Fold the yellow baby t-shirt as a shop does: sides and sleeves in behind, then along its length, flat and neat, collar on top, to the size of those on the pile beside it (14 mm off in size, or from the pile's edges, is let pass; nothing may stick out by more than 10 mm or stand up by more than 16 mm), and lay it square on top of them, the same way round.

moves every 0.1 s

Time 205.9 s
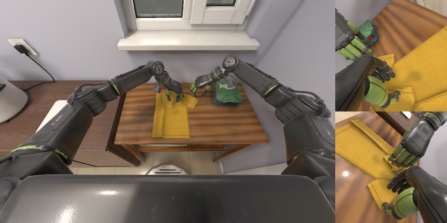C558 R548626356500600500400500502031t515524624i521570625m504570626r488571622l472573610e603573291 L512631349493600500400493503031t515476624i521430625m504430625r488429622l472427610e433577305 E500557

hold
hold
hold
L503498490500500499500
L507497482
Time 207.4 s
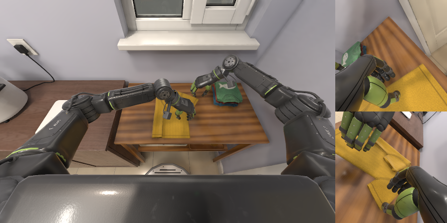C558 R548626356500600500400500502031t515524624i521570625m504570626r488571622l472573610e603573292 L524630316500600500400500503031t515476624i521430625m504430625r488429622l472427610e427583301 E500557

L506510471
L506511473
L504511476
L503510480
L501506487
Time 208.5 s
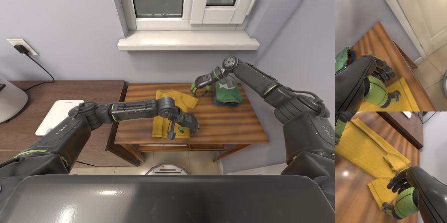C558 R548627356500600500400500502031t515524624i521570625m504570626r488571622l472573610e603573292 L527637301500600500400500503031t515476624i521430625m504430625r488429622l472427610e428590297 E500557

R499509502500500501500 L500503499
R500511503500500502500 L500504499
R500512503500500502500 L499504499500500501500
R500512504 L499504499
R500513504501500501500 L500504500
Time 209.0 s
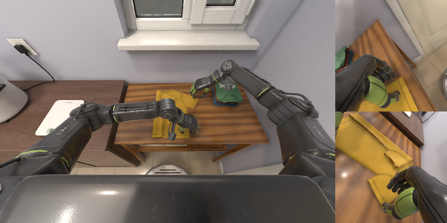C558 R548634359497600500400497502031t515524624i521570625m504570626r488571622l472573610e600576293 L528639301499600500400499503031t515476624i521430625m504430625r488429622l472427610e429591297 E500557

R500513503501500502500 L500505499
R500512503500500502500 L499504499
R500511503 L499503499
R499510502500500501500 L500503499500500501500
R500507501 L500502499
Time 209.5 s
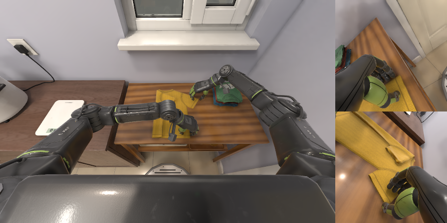C558 R548641361493600500400494503031t515524624i521570625m504570626r488571622l472573610e596580294 L528642301498600499400498503031t515476624i521430625m504430625r488429622l472427610e430592296 E500557

R500503500
R499500500 L499500499
hold
hold
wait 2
R500499499 L500500498
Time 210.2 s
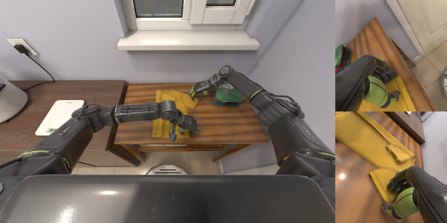C558 R548642361494600500400494502031t515524624i521570625m504570626r488571622l472573610e595580294 L528642301498600500400498503031t515476624i521430625m504430625r488429622l472427610e430592296 E500557

R500500499 L501501497
hold
L500500499
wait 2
R500500499
L499500499
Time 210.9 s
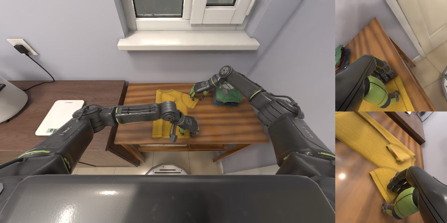C558 R549642361494600500400494502031t515524624i521570625m504570626r488571622l472573610e595580294 L528643301498600500400498503031t515476624i521430625m504430625r488429622l472427610e430592296 E500557

hold
L499500499
hold
hold
L499500499
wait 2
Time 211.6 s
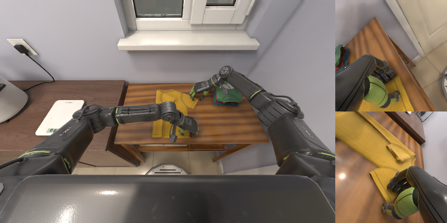C558 R549643361494600500400494502031t515524624i521570625m504570626r488571622l472573610e595580294 L528643301498600500400498503031t515476624i521430625m504430625r488429622l472427610e430593296 E500557

hold
R498500499t500504499m500499499r500494500l500494500 L499500499t500497500i500502500r500506500l501506500
R497500499t501508499i500498500m500498499 L498500499t501492499i500504499m500502500
R496500499t501513497i500496499m500497499 L497500499t501488497i500507498m500503499
Rt501512497i500495499m500497499 L496499499t501488497i500507498m500504499r500503500l500503500
R497499499i500496499m500497500r500499500l500499500 L497499499
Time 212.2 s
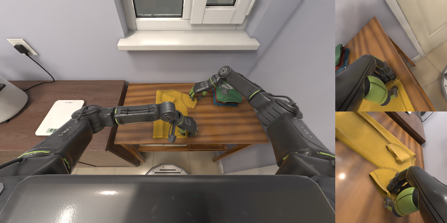C558 R548643361494600500400494503014t516537622i521566624m504567624r488565622l472567610e594581294 L527644301498600500400498503013t516464622i521438623m504433624r488436622l473434610e429593296 E500557

Rt500504499i500497500 L498499499m500502500r500502500l500502500
R497498498t500502500m500498500r500499500l500498500 L498499499t500498500i500502500m500502500r500502500l500502500
R497499499t500502500i500498500m500498500r500498500 L497499499t500498500m500502500
R497499499t500502500i500497500m500498500r500497500l500498500 L497499500t500498500i500502500m500502500r500502500l500502500
R497498499t500502500m500498500l500498500 L497499500t500498499i500502500m500502500r500502500
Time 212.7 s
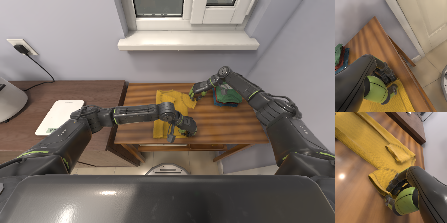C558 R547643361494600500400494502007t516540621i521562624m504563624r488562622l472564610e594581294 L526644301498600500400498503007t516460621i521441623m504436624r488439622l473437610e428592295 E500557

R497498499t500502500i500498500m500498500r500498500l500498500 L497499500t500498499i500502500m500502500r500502500l500502500
R497499499t500503500i500498500m500498500r500498500l500497500 L497499499t500498500i500502500m500502500r500502500
R497499499i500498500m500498500r500498500 L497499499l500502500
R497499499t500503499i500497499m500498500r500498500l500498500 L497499499t500498500i500502500m500502500r500502500
Rt500503499m500498500r500498500l501498500 Lt500497500i500503500l500502500
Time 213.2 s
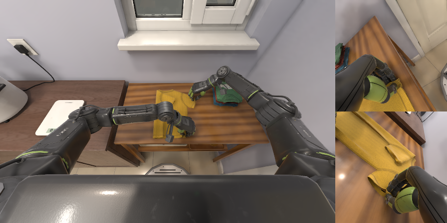C558 R546643361494600500400494503001t516543621i521559624m504560624r488559622l472561610e593581295 L525644301498600500400498503003t516459621i521442624m504439624r488442622l472440610e427592295 E500557

R498499499i500497499m500498500r500498500 Lm500502500r500502500
Lt500496499i500504499m500502500r500502500l500502500
L499499499m500503500r500502500l500502500
Rt500503499r500499500l500499500 L498499499t500495499i499504499r500502500l500502500
Rm500499500 Li499505499
Lt500495498m500502499r500502500l500502500
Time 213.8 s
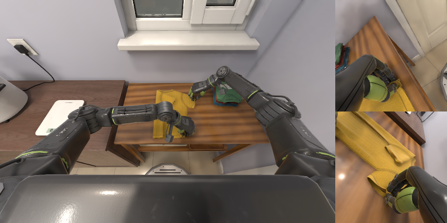C558 R546643361494600500400494503000t516543621i521559624m504558624r488557622l473559610e593581295 L525644301498600500400498503000t516458622i521443625m504442625r488445622l472443610e427592295 E500557

R499498499 Lt500494498i500506498r500502500
Lm500502499
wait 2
R497493499 L499497499501500499500m500502500l500501500
R495488499e502492502 L498496499
R494484499500500498500t500503499 L498496499500500499500
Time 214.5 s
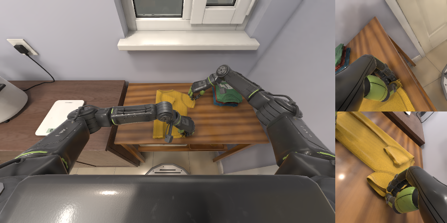C558 R544641361494600500400494502000t516543621i521559624m504558624r488556622l473559610e594579295 L525643301499600500400499503000t516458622i521443625m504443625r488447622l472445610e426592295 E500557

R493483499 L498495499500500498500i500506498m500502499r500501500
R491483499500501498500 L497495499500500498500
R490482500500501498500i499497499l500499500 L496495499500500498500
R488481500500500498500 L497494499
R486481499500500498500 L497494499500500498500
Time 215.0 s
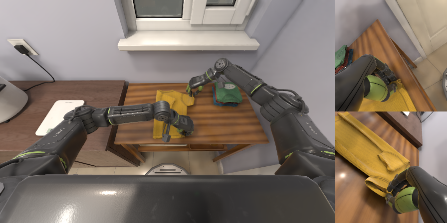C558 R540632362498600500400498503000t516544621i521559624m504558624r488556622l473558610e595575297 L524641301502600500400502503000t516458622i521443625m504443624r488447622l472445610e424592294 E500557

R484482499500500498500 L496494500500500498500
R483483500500500497500 L495495499500500498500
R480484499500500497500 L496495499500500498500
R479484499500500497500 L495495499500500498500
R478486500 L495495499500500498500
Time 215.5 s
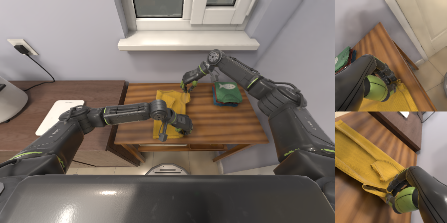C558 R531623361503600500400503503000t516544621i520559624m504558624r488556622l473558610e591571300 L522638301506600500400506503000t516458622i521443625m504443624r488447622l472445610e420591293 E500557

R477488500500500498500 L495496499500500498500
R477491500500500497500 L495497499500500498500
R476493500501500497500e484492509 L494497500500500497500
R476496500501500497500 L494497499
R476498499500500497500 L495498499500500498500
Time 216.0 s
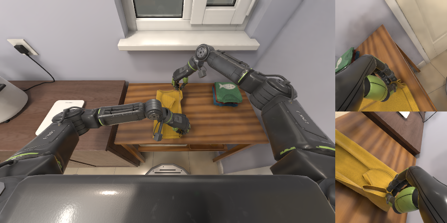C558 R518619362508600500400508503000t516544621i520559624m504558624r488556622l473558610e583568305 L520637301510600500401510503000t516458622i521443625m504443624r488447622l472445610e416591292 E500557

R476501499500500497500 L495499499500500498500
R477503499500500498500 L495500499500500498500
R479506499500500498500 L495501499500500498500
R480508499500500497500 L496501499500500498500
R481510500 L497501499500500497500
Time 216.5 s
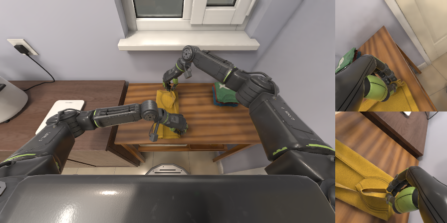C558 R508622362512599499401512503000t516544621i520559624m504558624r488556622l473558610e572568308 L517637301513599500401513503000t516458622i521443625m504444624r488447622l472445610e413591289 E500557

R483511500501500498500 L496502499
R485513499501500497500 L496502500500500498500
R487513499 L497502499500500498500
R489513499500500498500 L498503499500500498500
R490513499500500498500 L499503499
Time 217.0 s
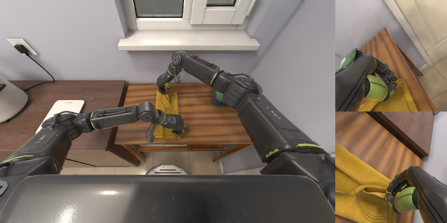C558 R499630363517599499402517503000t516544621i520559624m504558624r488556622l473558610e562570308 L516639301518598499402518503000t516458622i521443625m504444624r488447622l472445610e410592287 E500557

R492513499500500498500 L498503499500500499500
R494513499501500498500 L498502499
R495512499 L499502499500500498500
R496510499500500499500 L500502499
R498505499
